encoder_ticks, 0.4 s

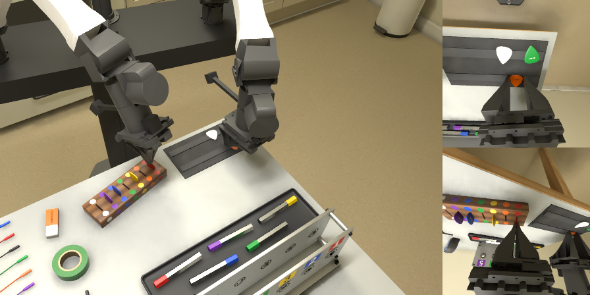R joints 32 43 78 31 92 4, 504 -31 46, 42 22 -88, -45 89 0, 1. L joints 14 55 60 65 90 33, 490 172 18, 1 0 -100, -33 94 0, 28. Camera 1039 -135 709, -58 30 -76, 39 92 6
2407,2535,2931,2403,3095,2093,1,2202,2674,2729,2785,3073,2422,28

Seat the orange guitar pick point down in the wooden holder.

2407,2535,2931,2403,3095,2093,0,2201,2674,2713,2809,3075,2422,24
